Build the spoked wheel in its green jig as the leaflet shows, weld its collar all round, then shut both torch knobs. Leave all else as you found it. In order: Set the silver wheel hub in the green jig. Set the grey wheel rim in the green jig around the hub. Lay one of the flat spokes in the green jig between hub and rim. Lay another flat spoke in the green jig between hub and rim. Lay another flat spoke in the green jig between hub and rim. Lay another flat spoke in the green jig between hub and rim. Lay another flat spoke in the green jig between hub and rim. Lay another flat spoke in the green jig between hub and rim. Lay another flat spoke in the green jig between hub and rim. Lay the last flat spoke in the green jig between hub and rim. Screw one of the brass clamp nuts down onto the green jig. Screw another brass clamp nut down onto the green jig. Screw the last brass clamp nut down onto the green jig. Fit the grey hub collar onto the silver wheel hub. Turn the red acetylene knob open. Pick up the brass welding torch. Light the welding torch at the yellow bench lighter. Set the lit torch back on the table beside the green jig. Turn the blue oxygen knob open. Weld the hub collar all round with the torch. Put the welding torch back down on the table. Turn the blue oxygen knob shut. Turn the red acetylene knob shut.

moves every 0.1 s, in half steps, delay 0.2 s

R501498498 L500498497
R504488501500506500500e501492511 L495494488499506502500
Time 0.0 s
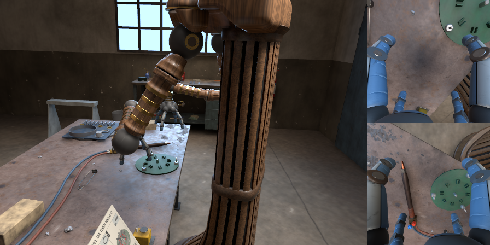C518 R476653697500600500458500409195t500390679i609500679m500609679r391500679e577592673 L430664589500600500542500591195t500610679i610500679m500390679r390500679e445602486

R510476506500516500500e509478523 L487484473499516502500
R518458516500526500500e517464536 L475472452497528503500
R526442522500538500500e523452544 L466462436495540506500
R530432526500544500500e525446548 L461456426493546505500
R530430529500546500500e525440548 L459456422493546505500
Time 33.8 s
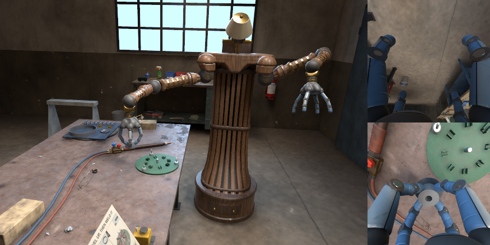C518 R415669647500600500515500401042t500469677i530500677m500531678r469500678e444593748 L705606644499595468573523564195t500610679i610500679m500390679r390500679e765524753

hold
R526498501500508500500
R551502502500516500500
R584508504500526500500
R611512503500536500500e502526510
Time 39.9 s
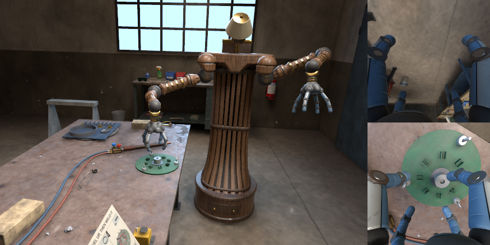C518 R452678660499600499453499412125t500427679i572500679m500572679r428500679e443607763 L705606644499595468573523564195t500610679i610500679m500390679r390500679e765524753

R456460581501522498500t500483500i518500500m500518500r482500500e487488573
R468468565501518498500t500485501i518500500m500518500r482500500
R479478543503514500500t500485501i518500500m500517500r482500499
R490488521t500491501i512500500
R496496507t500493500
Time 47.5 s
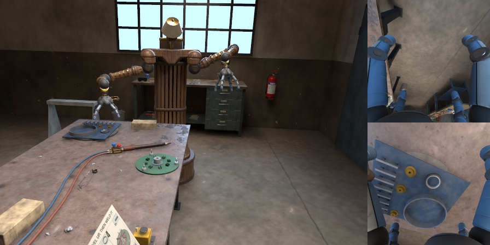C518 R333667790500600500456500410195t500363659i637500662m500638662r362500662e305603890 L599606819507595468555523580195t500610679i610500679m500390679r390500679e629524938

hold
R483500498500496500500
R460504492500492500500
R429508484500488500500
R408512478500486500500e499486492
R393512474499482502500e499482489
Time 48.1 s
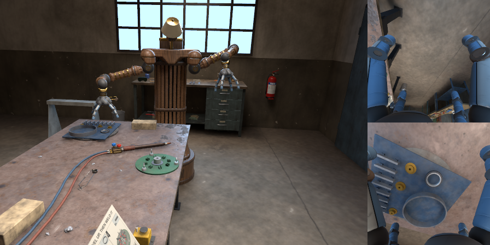C518 R329668789500600500458500409195t500363659i637500662m500638662r362500662e305603890 L599606819507595468555523580195t500610679i610500679m500390679r390500679e629524938

R387514471499480502500e503484481
R385514471499480502500e508490470
R389514473497482503500e509486465
R408522478497486503500
R434530485497490503500
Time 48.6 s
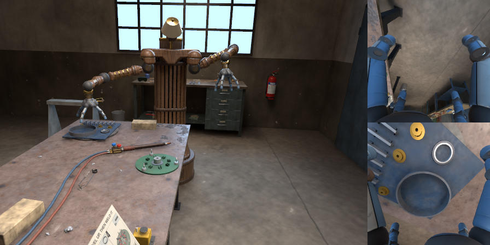C518 R300672782501600501475501403195t500363659i637500662m500638662r362500662e305599885 L598606819507595468555523580195t500610679i610500679m500390679r390500679e629524938

R467538492497494503500
R490538499
R500530503
R502520501
hold
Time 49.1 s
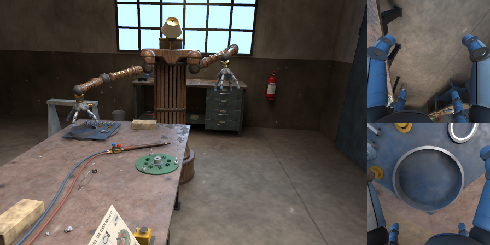C518 R284681778501600500484500401195t500363659i637500662m500638662r362500662e308601879 L598606819507595468555523580195t500610679i610500679m500390679r390500679e629524938

hold
R503498503
hold
R502500501
R500514500
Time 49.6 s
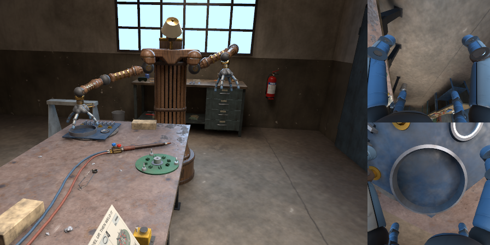C518 R284684778500600500483500401195t500363659i637500662m500638662r362500662e309603880 L598606819507595468555523580195t500610679i610500679m500390679r390500679e629524938

R500530500
R502544501e509516489
R502548501
R502540501
R500528503
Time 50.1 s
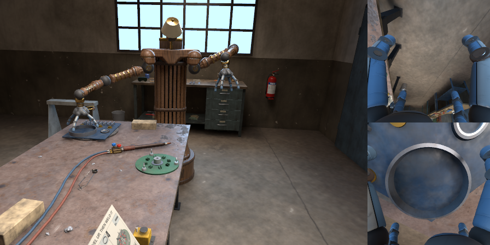C518 R284691778500600500483500401195t500363659i637500662m500638662r362500662e310606878 L598606819507595468555523580195t500610679i610500679m500390679r390500679e629524938

R500518503
R500514503
R502508501
hold
hold
